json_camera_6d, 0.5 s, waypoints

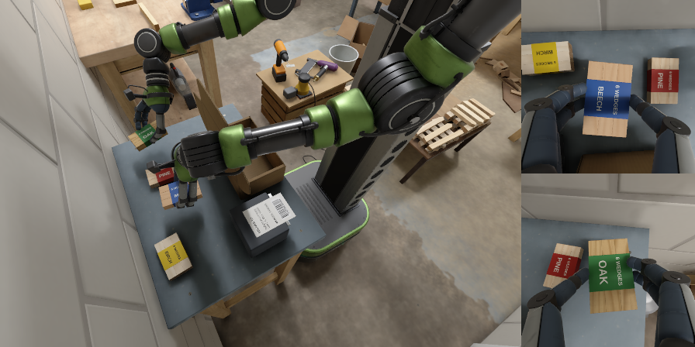R -340 -125 745, -44 75 49, -66 -64 39, 53, tips 0 -33 145, 12 34 146, -12 39 147. L -209 43 643, -37 60 71, -37 -79 48, 56, tips 0 36 145, 12 -37 147, -12 -37 146. Base. Camera 662, 2 -53 -85
{"right": {"position": [-0.340, -0.125, 0.745], "rotation": [-0.607, 0.153, -0.780, -0.661, -0.642, 0.388], "gripper": 0.053, "thumb": [0.000, -0.033, 0.145], "index": [0.012, 0.034, 0.146], "middle": [-0.012, 0.039, 0.147]}, "left": {"position": [-0.209, 0.043, 0.643], "rotation": [-0.852, 0.088, -0.515, -0.374, -0.792, 0.483], "gripper": 0.056, "thumb": [0.000, 0.036, 0.145], "index": [0.012, -0.037, 0.147], "middle": [-0.012, -0.037, 0.146]}, "base": [0.000, 0.000, 0.000]}

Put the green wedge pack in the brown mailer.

{"right": {"position": [-0.339, -0.125, 0.744], "rotation": [-0.607, 0.152, -0.780, -0.661, -0.642, 0.388], "gripper": 0.038, "thumb": [0.000, -0.018, 0.141], "index": [0.012, 0.025, 0.145], "middle": [-0.012, 0.022, 0.144]}, "left": {"position": [-0.115, 0.028, 0.497], "rotation": [-0.856, 0.125, -0.502, -0.372, -0.824, 0.428], "gripper": 0.041, "thumb": [0.000, 0.019, 0.142], "index": [0.012, -0.022, 0.144], "middle": [-0.012, -0.023, 0.144]}, "base": [0.000, 0.000, 0.000]}
